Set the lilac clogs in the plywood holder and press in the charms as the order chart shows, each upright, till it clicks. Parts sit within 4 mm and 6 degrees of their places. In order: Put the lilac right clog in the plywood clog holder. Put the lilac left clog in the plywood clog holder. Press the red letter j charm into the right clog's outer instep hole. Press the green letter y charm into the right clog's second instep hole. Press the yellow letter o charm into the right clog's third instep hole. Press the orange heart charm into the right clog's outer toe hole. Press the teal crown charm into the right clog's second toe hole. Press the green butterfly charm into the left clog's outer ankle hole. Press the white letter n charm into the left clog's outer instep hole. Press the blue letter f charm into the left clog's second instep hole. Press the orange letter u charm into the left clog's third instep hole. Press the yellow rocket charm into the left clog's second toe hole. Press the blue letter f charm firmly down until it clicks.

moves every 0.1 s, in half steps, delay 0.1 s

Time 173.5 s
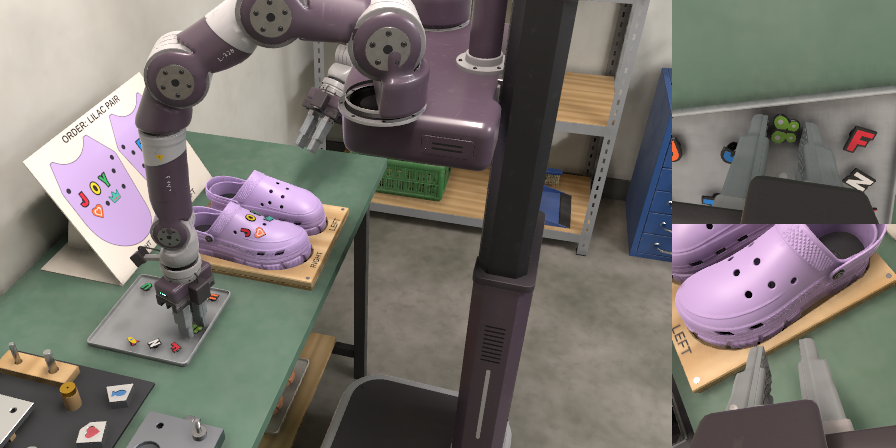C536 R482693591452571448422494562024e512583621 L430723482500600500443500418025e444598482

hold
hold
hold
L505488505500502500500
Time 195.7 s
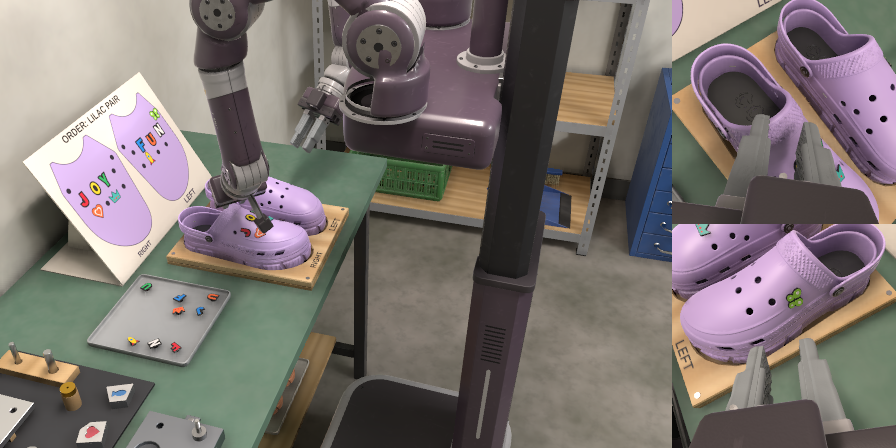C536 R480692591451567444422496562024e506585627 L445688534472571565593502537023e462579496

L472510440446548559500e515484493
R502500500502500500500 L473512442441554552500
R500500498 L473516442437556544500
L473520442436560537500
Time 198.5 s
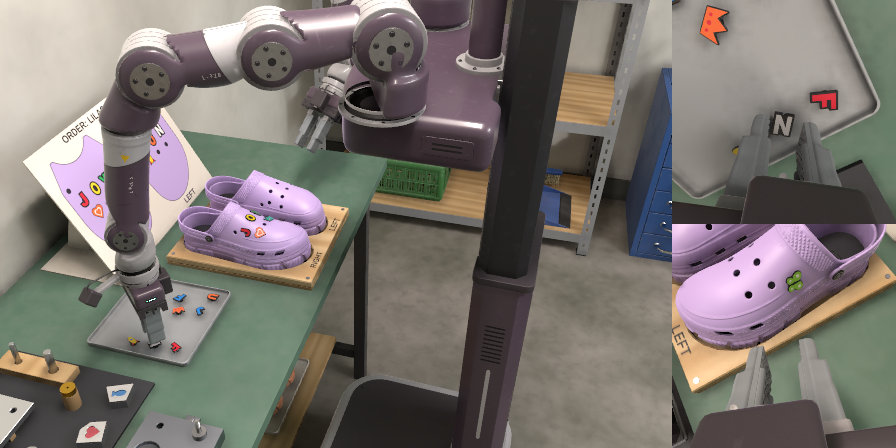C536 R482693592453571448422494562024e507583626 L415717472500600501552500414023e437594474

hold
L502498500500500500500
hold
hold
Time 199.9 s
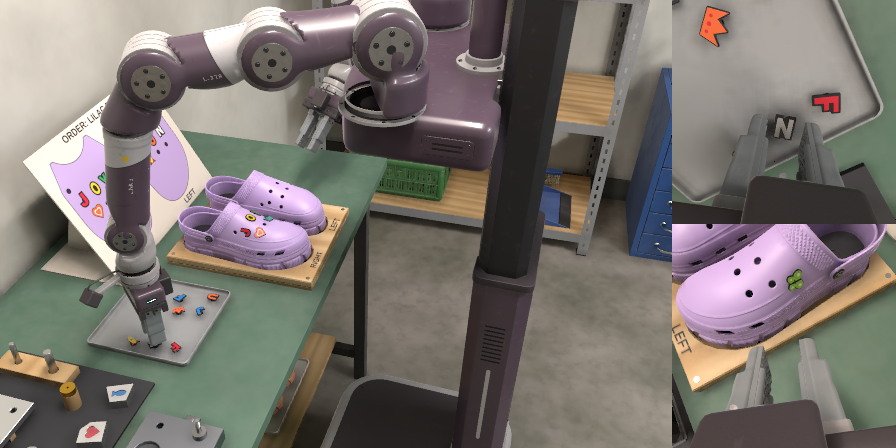C536 R482693592452571448422494562024e508583626 L415719473501600500552500415026e437595475

R502498500 L502518500
L502512500
L502508500
hold
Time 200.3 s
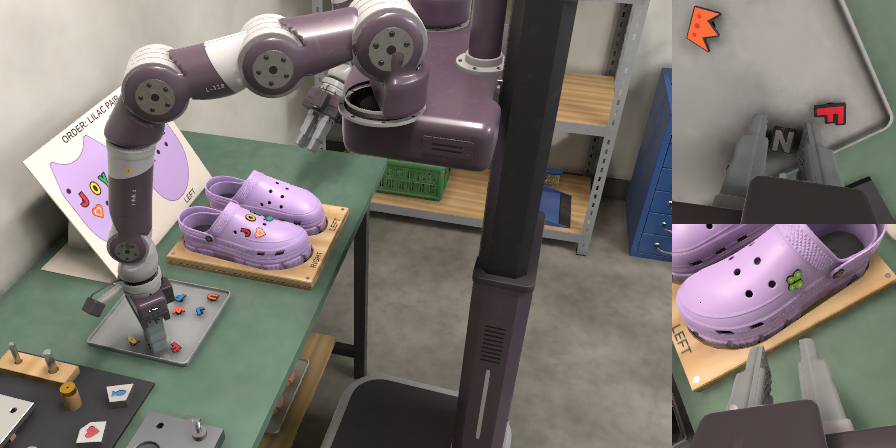C536 R482693592452571448422494562024e508583627 L415723473501600500552500415026e438601475

hold
hold
L502498500500500500474
hold
hold
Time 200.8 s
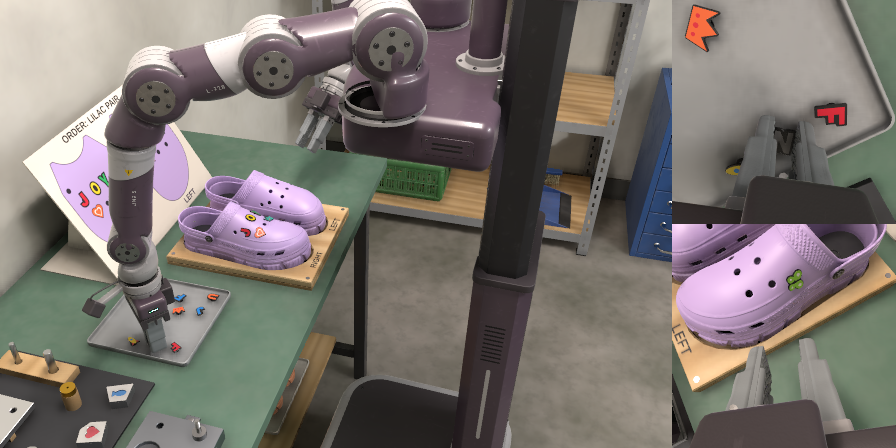C536 R482693592452571448422494562024e508583627 L415723473501600500552500415016e438601475

hold
L508490509502502498500
L515474524500504492500
L524458540497494486500
L535446554491474483500
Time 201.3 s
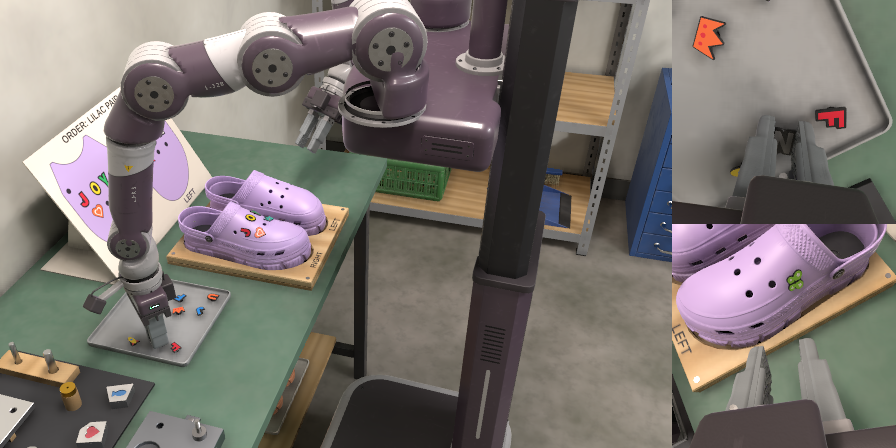C536 R482693592452571448422494562024e508583627 L416721475503600500551499414016e437598476

L541442566483454487500
L544442573477440494500
L547446577474436503500
L549448576473436507500
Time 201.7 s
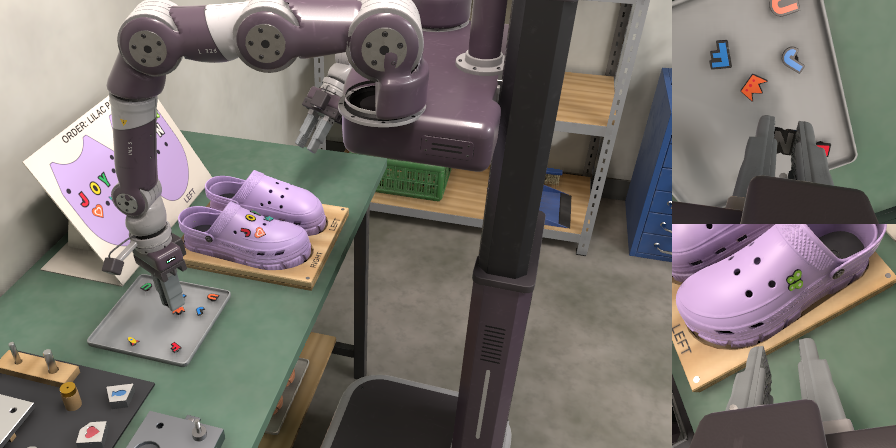C536 R482693592453571448422494562024e508583627 L423710488511599492573487433016e437587491

L549448576474438513500
L549448576475438517500
L549450576478440523500
L551452578481442528500
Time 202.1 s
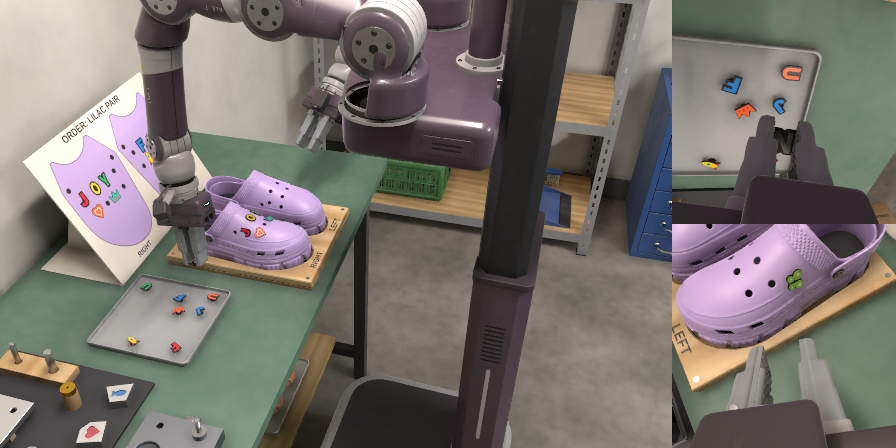C536 R482693592453571447422494562024e508583627 L433699505508597479596486474016e442576511

L552458580486444533500
L552466582493446538500
L554476583502446540500
L555486585508446541500
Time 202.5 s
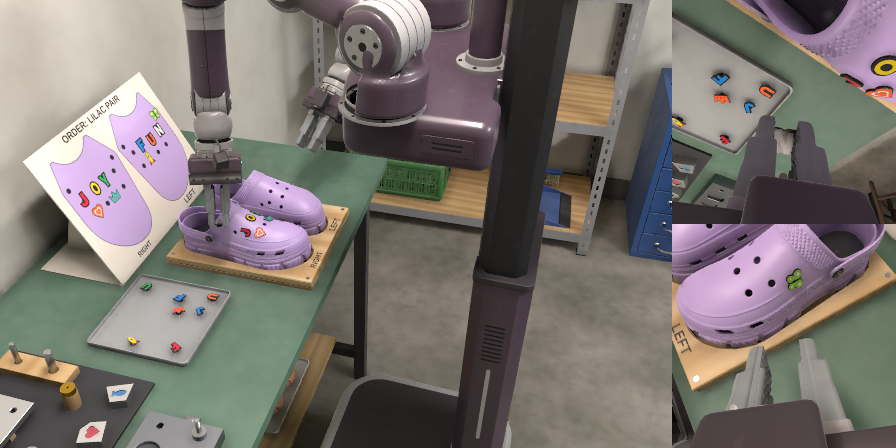C536 R482693592453571447422494562024e508583627 L443691522496595470599509515016e456568531

L555496585516444542500
L554502590526442542500
L556506591536440540500
L556510591543440535500
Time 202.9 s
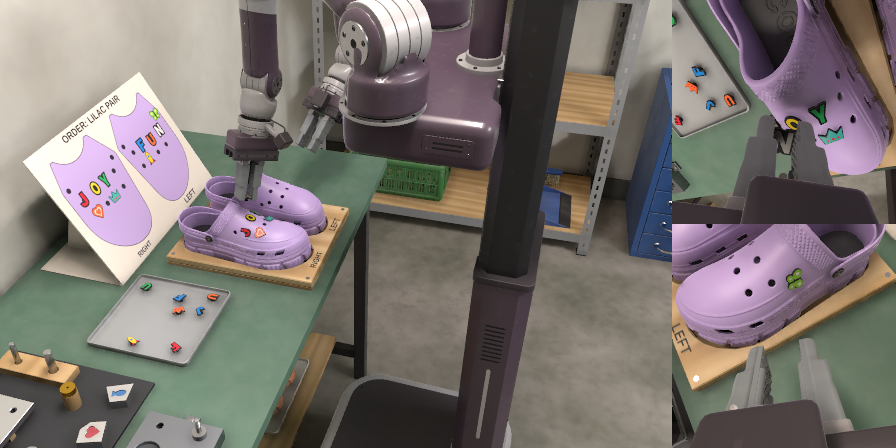C536 R482693592453571447422494562024e508583626 L454689541478594475578533554016e475568545

L554516583548440526500
L548526570547442513500
L538526560545454500500
L530518553540472484500
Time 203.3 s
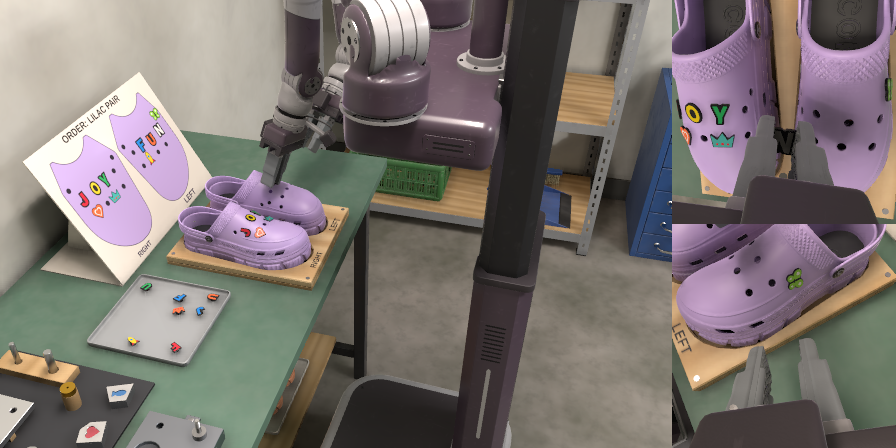C536 R482693592452571447422494562024e507583626 L466694561467594494537519591016e492574546

L522506539531488480500
L509500517
hold
hold
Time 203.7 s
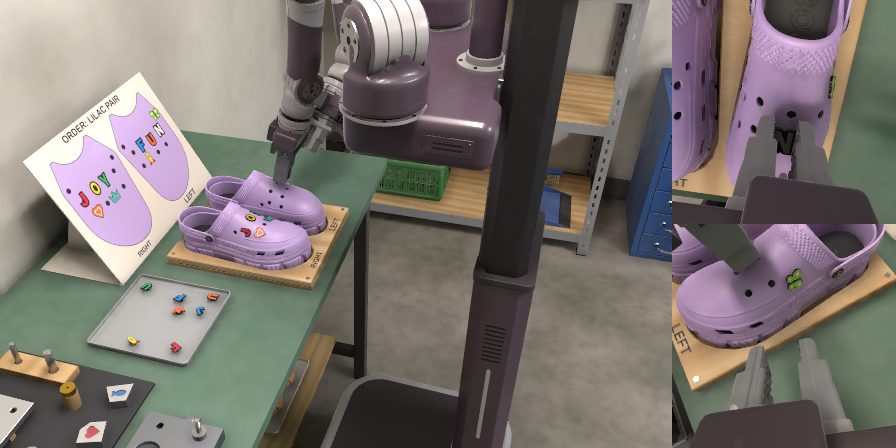C536 R482693592453571447422494562024e507583626 L469695567476597508530500596016e492574542

hold
hold
Le488492521
L499498496
hold
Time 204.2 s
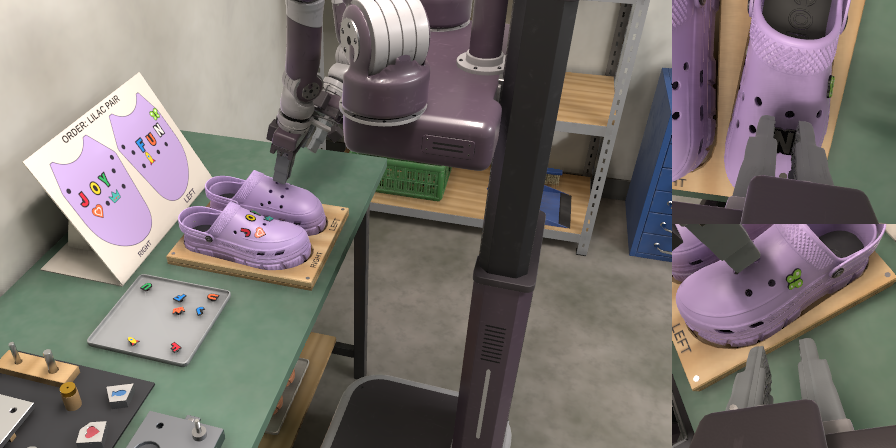C536 R482693592452571447422494562024e507583626 L469695568476597508530500595016e492574542

hold
hold
L513510493
L523522492502500500500
L517522495
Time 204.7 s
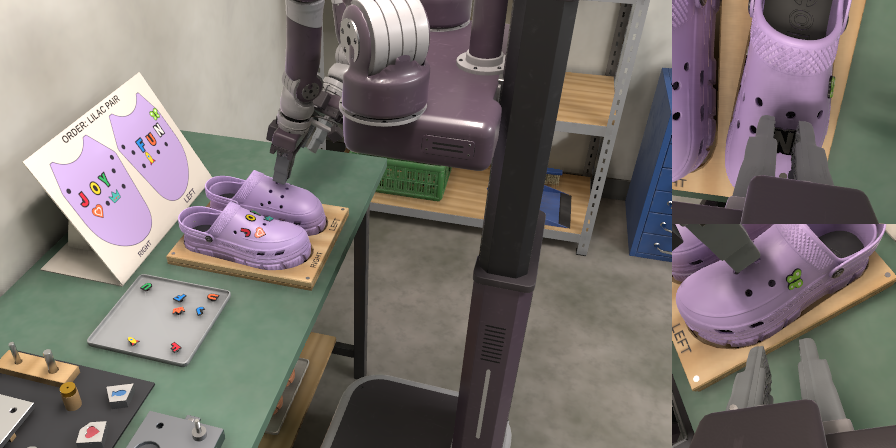C536 R482693592452571447422494562024e507583626 L470696567476597508530500595016e492575542

L506514497502502500500
L500510498
L498508498
hold
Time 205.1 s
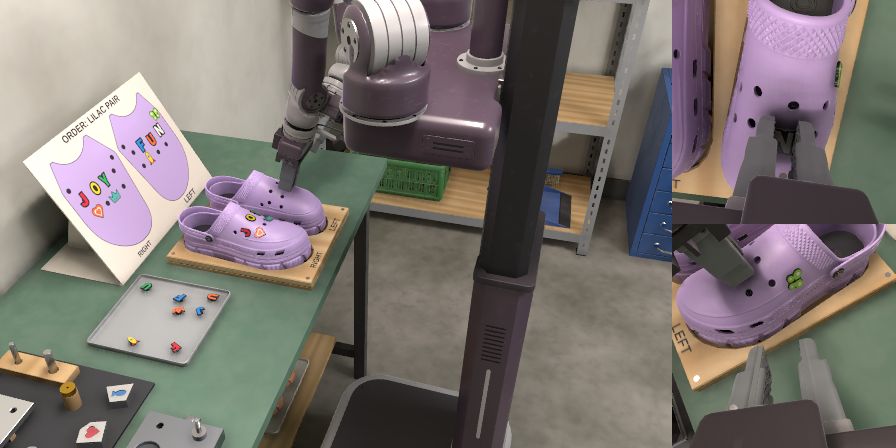C536 R482693592452571447422494562024e507583626 L472700567476597509531499595016e494579541

hold
hold
L500500498500498500510
L500500498500498500507
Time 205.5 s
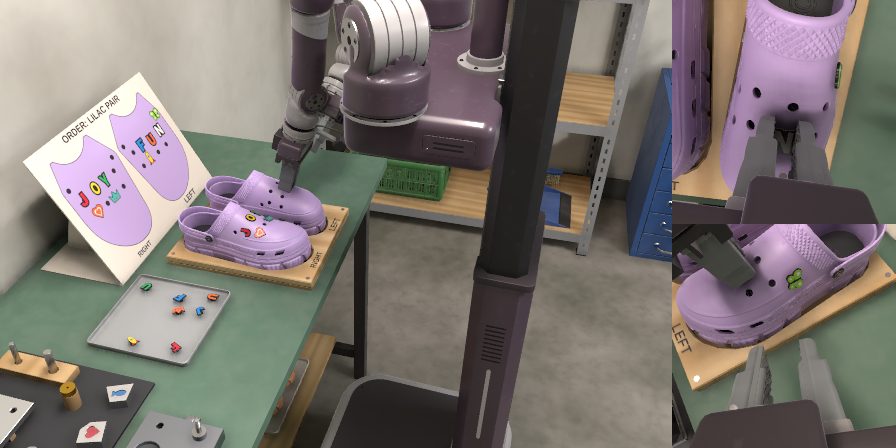C536 R482693592452571447422494562024e507583626 L472700567476597509531499595016e493579541

L502500498500500500500
L502498498
L501496496
L503488495
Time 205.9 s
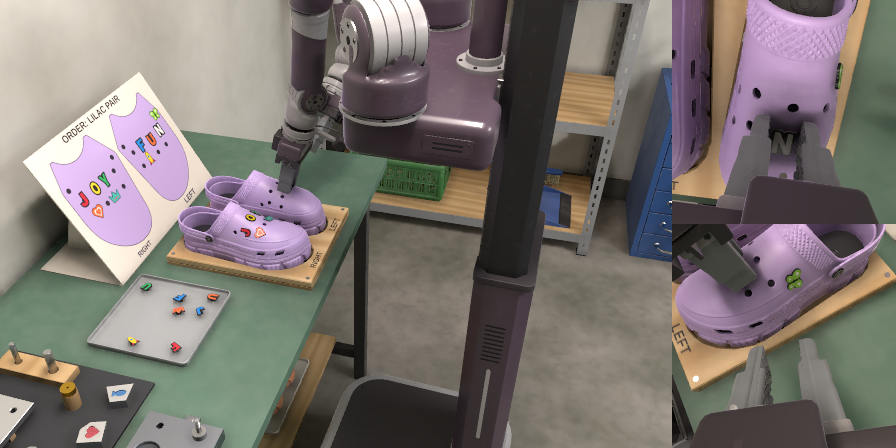C536 R482693592452571447422494562024e507583626 L472700567476597509530499595023e493579541

L505478495500498498500
L502468487497494493500
R499498494 L494460479497488486478
R494502479500506502500 L484460468513480481500
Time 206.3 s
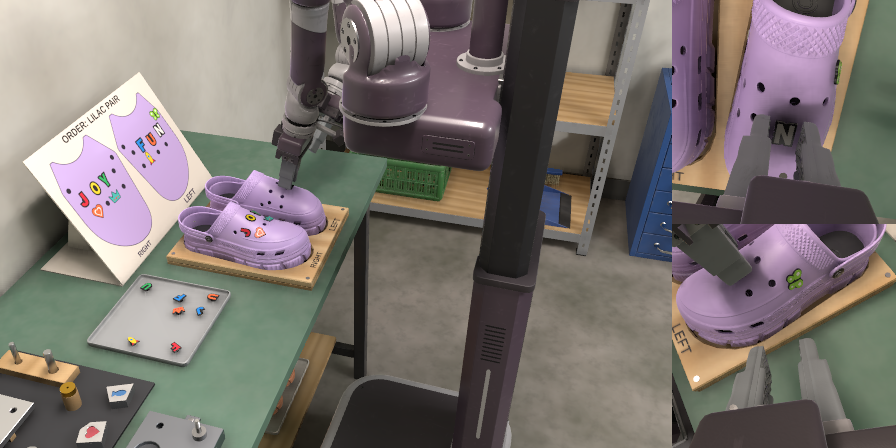C536 R482693592452571447422494562024e507583626 L472696566478597508528499596023e493575542

R489504461501514504504 L477468464528476478500
R488502456509518502500 L481478465534484483500
R490500459518518501500 L490488471531496490500e502510412
R491502465523518502500 L496492480529502494500e495508442
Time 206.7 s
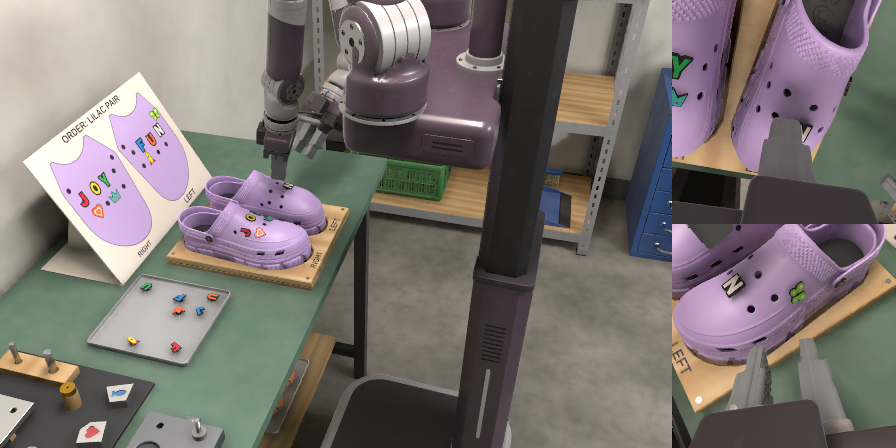C536 R480694586448571453427492568024e505585621 L468690560489597521515481597000e488569527

R494504467529512501500 L489492486532504496500
R492506467544492494500 L479490484540506484500
R489506463559474487500 L475488476548512473500
R486504460564464482500 L471486467549520468500
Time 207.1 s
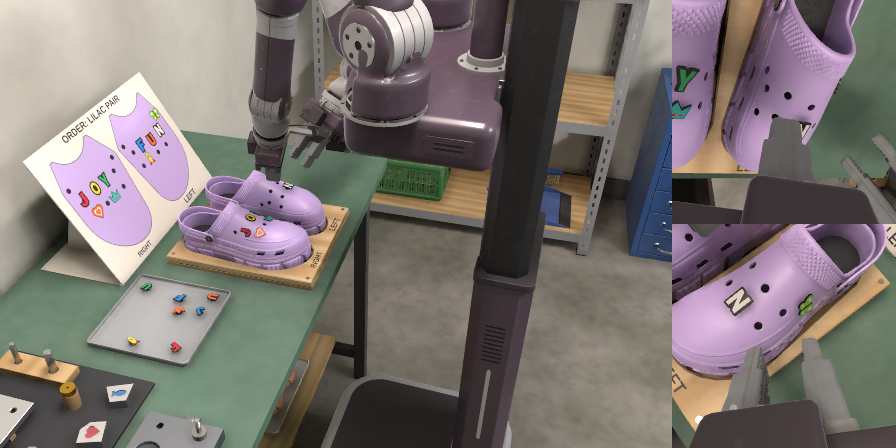C536 R478695579446579472431477568028e497581603 L465688556496590544516457589000e483571515

R488502458563462480500e481474408 L473486462544524473500e382534447
R489504455559468479500e483474346 L475488464530522484500
R487504454553478478500 L481494475515516495500
R493504452528492474500 L490498488
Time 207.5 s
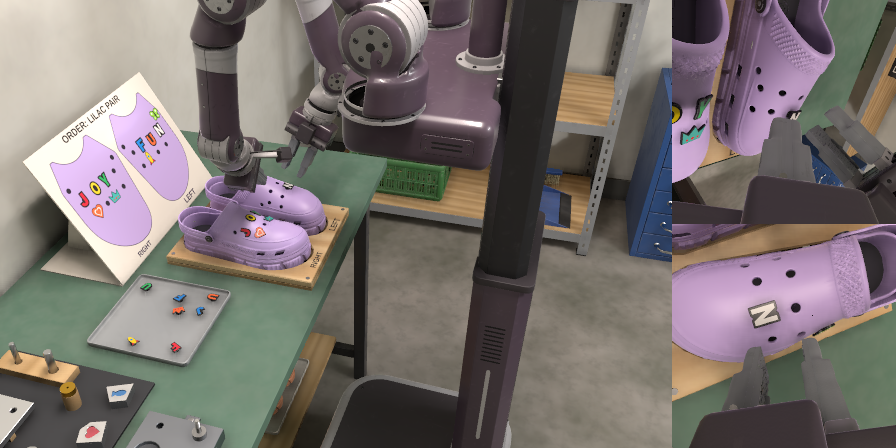C536 R475696572461592498413464534028e491574573 L458685549518572567518431570000e462577505

R495502462505502475500 L499498496500502500500
R497500482497504484500
R497500496
hold
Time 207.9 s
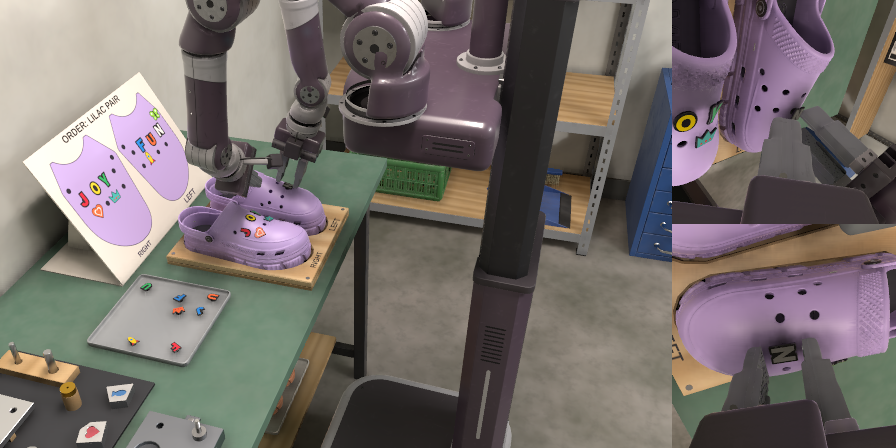C536 R474697563476597509407474528028e489572559 L457685547521571568520429568000e460578502

hold
hold
hold
R502498500 L504498501
